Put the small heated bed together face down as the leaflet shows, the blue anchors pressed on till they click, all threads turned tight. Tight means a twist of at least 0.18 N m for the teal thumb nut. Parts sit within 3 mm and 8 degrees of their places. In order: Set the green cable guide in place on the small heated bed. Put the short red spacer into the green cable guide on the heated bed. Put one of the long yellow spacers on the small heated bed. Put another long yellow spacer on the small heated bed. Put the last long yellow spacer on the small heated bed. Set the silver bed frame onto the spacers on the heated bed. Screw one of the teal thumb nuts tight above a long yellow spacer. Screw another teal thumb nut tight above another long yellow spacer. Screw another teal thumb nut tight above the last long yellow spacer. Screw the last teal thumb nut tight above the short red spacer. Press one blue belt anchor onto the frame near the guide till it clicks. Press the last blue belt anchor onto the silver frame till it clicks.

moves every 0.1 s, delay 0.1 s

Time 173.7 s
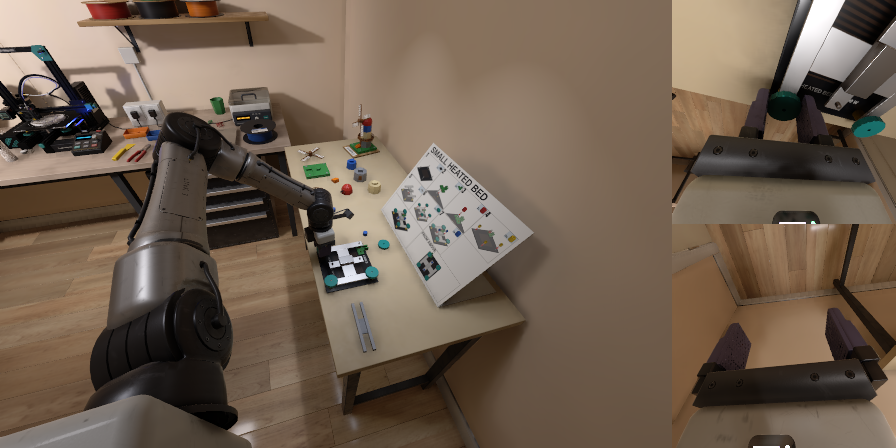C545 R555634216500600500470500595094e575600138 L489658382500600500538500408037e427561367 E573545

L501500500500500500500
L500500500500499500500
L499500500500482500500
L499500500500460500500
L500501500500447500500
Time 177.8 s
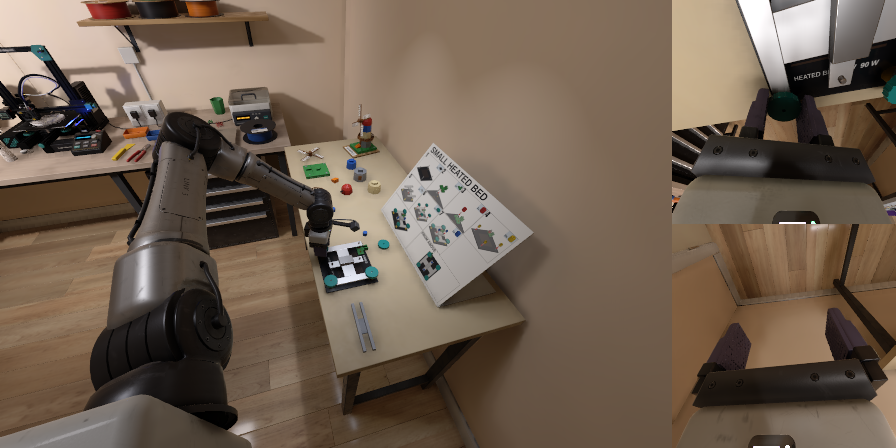C545 R555634216500600500470500595094e574600138 L489658382500600500484500401037e427560367 E573545

L500500500500540500500
L500500500500553500500
L500500500500556500500
L500500500500556500500
L500500500500556500500
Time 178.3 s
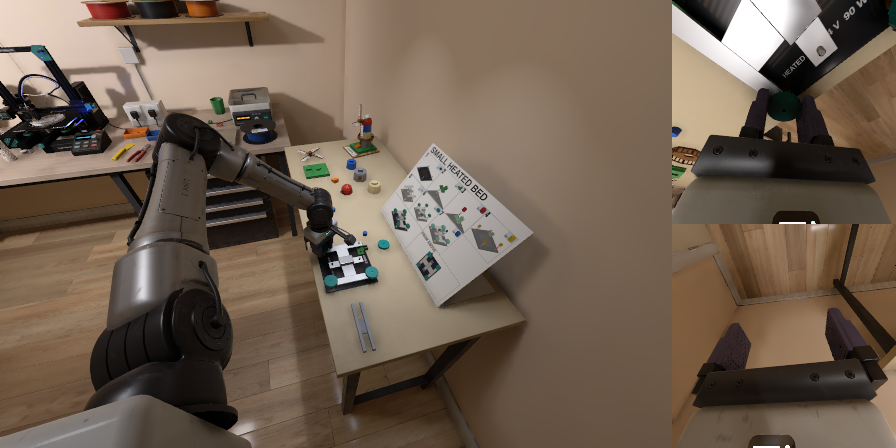C545 R555634216500600500470500595094e574600138 L489658382500600500425500434037e426561367 E573545

L500500500500557500500
L500500500500557500500
L500500500500556500500
L500500500500556500500
L500500500500557500500
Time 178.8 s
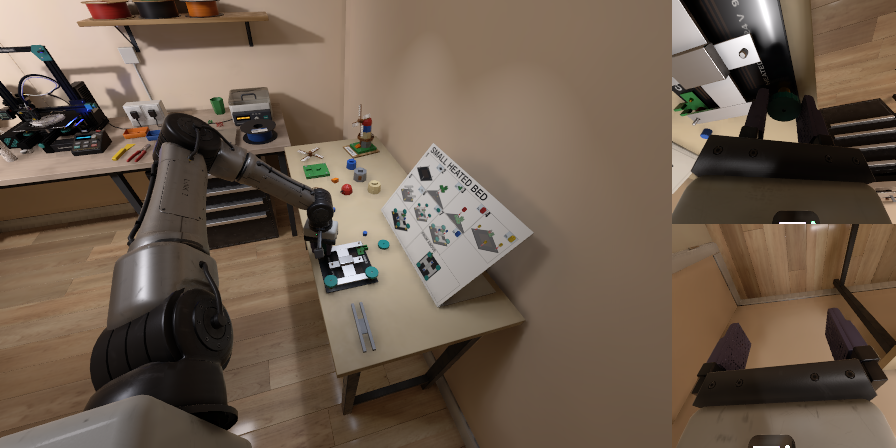C545 R555634216500600500470500595094e574600138 L489658382500600500404500529037e427561367 E573545

L500500500500557500500
L500500500500556500500
L500500500500556500500
L500500500500557500500
L500500500500557500500
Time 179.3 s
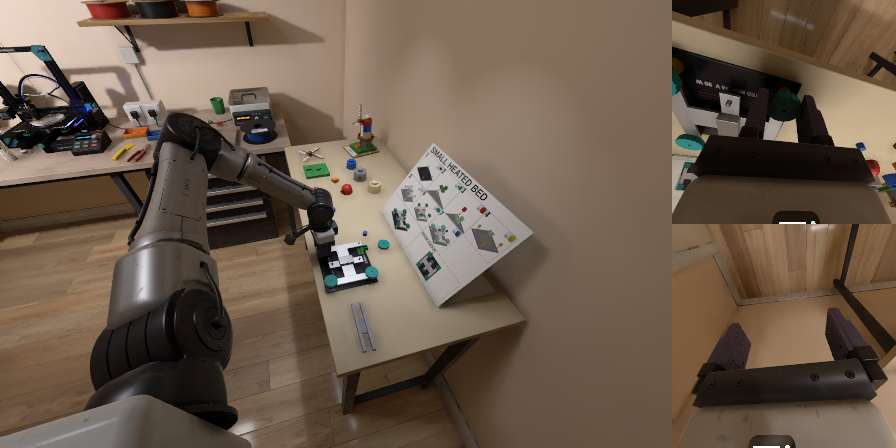C545 R555634216500600500470500595094e574600138 L489658382500600500474500597037e427561367 E573545

L500500500500556500500
L500500500500556500500
L500500500500557500500e499504500
L500500500500557500500
L500500500500556500500
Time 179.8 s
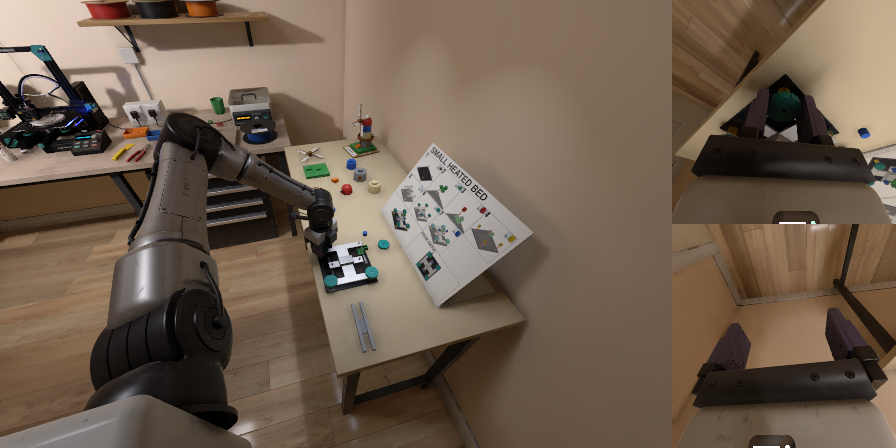C545 R555634216500600500470500595094e574600138 L489658382499600500576500565037e426562367 E573545

L500500500500556500500
L500500500500557500500
L500500500500557500500
L500500500500556500500
L500500500500556500500
